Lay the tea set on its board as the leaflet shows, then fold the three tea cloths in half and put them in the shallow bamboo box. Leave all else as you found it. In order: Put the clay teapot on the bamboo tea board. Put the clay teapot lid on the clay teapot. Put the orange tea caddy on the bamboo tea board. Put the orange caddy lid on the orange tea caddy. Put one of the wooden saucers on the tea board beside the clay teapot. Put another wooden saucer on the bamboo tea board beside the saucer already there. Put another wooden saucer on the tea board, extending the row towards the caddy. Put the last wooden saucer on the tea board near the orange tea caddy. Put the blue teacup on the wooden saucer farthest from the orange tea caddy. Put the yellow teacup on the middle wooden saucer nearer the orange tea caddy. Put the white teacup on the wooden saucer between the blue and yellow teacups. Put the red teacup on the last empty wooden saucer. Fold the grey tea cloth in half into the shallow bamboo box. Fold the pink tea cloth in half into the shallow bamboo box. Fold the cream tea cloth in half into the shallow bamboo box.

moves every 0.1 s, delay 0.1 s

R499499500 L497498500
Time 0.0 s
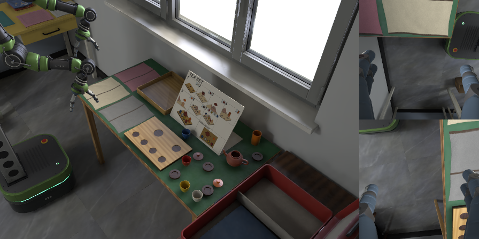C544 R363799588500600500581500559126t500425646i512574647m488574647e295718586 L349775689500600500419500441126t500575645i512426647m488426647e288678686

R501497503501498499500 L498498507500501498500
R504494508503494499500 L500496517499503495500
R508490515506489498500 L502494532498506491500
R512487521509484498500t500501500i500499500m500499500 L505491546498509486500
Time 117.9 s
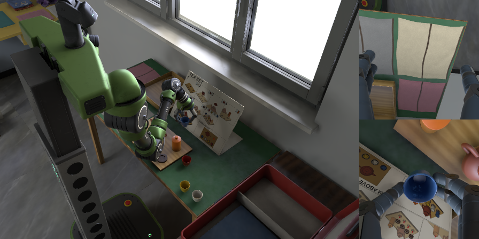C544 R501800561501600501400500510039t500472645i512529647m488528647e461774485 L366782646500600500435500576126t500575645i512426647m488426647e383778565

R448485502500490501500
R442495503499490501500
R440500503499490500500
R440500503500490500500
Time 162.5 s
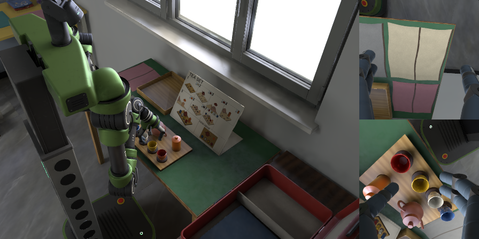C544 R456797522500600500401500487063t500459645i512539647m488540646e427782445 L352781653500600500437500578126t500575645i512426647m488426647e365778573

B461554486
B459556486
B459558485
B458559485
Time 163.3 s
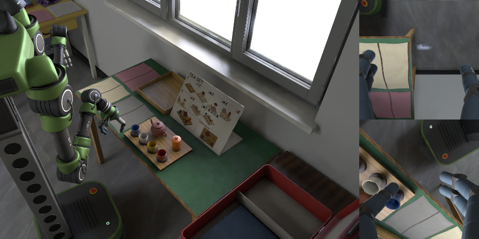C544 R406796537500600500400500496063t500459645i512539647m488540646e371782463 L313782676500600500444501583126t500575645i512426647m488426647e319778595

B469542489
B475536491
B480529493
B485521495
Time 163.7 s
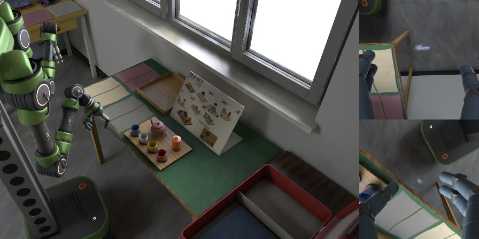C544 R387796544500600500400500499063t500459645i512539647m488540646e352782470 L299782686500600500446501584126t500575645i512426647m488426647e305778603

B490512497
hold
hold
hold
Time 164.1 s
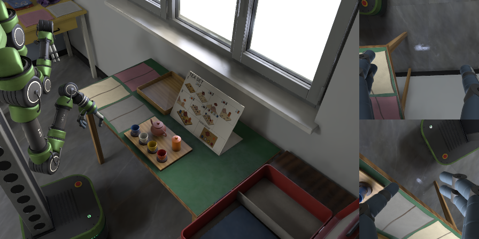C544 R383796545500600500400500500063t500459645i512539647m488540646e348782471 L295782688500600500447501585126t500575645i512426647m488426647e301778605

hold
hold
hold
hold
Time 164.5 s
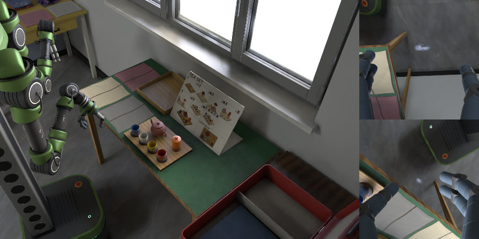C544 R384797545500600500400500500063t500459645i512539647m488540646e349782471 L296782688500600500447500585126t500575645i512426647m488426647e302778605

hold
hold
R500500504503503501500 L509499501501498497500t500499500i500501500m500501500
R499501511507507502500 L519500504502495493500t500498500
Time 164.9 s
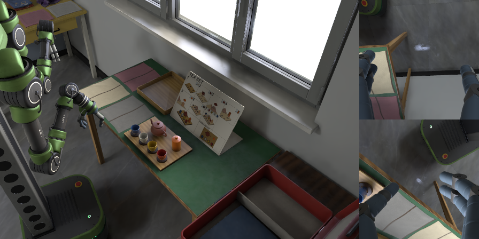C544 R383797545500600500400500500063t500459645i512539647m488540646e349782472 L296782688500600500447500585126t500575645i512426647m488426647e302778605

R499501520511511504500 L532501509503492487500t500496501i500503501m500503501
R499502527515514505500 L542501512504490483500t500498500i500503500m500503500
R500502531517516506500 L549501513504489481500t500496501i500503501m500503501
R500502532518517506500 L552501513504488480500t500498499i500502499m500502499
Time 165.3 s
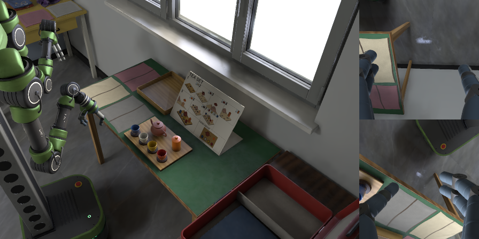C544 R383797553496599512401495511063t500459645i512539647m488540646e349782475 L307782692514599504440505580125t500572646i512429647m488429647e303778607

R500501531518518506500 L552501513504488480500t500497501i500502501m500502501
R500500531518518506500 L552500512504487479500t500493502i500506501m500506501
R501500530517518507500 L550499511503487480500t500499500i500501500m500501500
R502499529517518507500t500501500i500499500m500499500 L548497510502486480500t500495501i500503501m500503501
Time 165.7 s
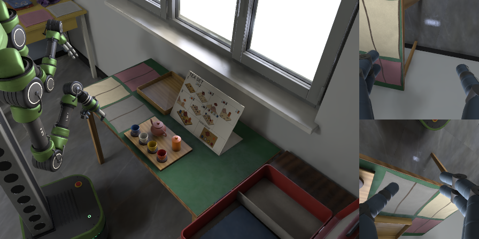C544 R383798564494594533406484529063t500459645i512539647m488540646e350783477 L324783697534593512432516571115t500566647i512434648m488434648e306777608

R504498528516519508500 L547496509500487481500t500503499i500498499m500498499
R505497527516519508500 L546495508500486480500t500496501i500504501m500504501
R505496526515519508500 L546495507499487480500t500501499i500500499m500500499
R505496525515519508500t500501500 L546495506499486480500t500499500i500501500m500501500
